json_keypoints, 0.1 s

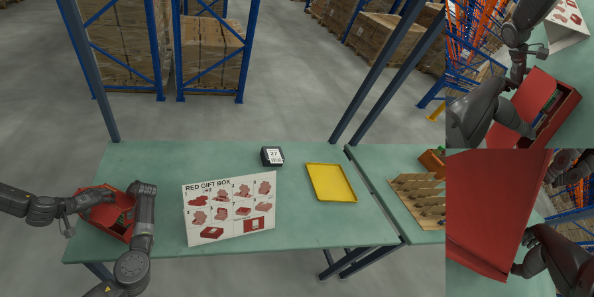R 657 -120 69, 34 -5 -94, 13 99 0, 49, tips 15 15 124, 20 79 125, 4 79 125, -12 80 122, -27 81 110. L 506 -56 181, 22 8 -97, -88 45 -16, 96, tips 15 14 123, 21 -98 126, 4 -106 125, -13 -107 122, -28 -104 102. Base. Camera 196 -574 1014, 69 13 -71, 28 -96 9
{"right": {"points": [616.1, -114.6, 182.0, 652.4, -154.3, 69.2, 661.6, -85.6, 69.3], "thumb": [15.2, 14.7, 124.0], "index": [20.5, 78.9, 125.1], "middle": [3.9, 79.1, 125.1], "ring": [-12.1, 79.7, 121.9], "little": [-27.0, 81.3, 109.6]}, "left": {"points": [479.1, -65.7, 298.1, 454.6, -29.4, 172.2, 556.4, -81.8, 190.7], "thumb": [15.1, 13.6, 122.5], "index": [20.7, -97.7, 126.4], "middle": [4.3, -106.0, 124.8], "ring": [-12.5, -106.9, 121.6], "little": [-28.4, -104.4, 102.2]}, "base": [0.0, 0.0, 0.000]}

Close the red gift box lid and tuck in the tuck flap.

{"right": {"points": [615.9, -114.3, 181.4, 652.4, -154.5, 68.9, 661.4, -85.4, 68.7], "thumb": [15.2, 15.4, 124.1], "index": [21.5, 79.9, 126.1], "middle": [3.9, 79.7, 125.2], "ring": [-12.1, 79.8, 121.9]}, "left": {"points": [480.6, -64.2, 295.3, 462.7, -30.9, 169.7, 555.0, -79.1, 188.3], "thumb": [14.1, 3.1, 125.5], "index": [20.9, -96.3, 126.7], "middle": [4.4, -106.2, 124.8], "ring": [-12.5, -106.5, 121.7], "little": [-28.4, -104.7, 102.3]}}
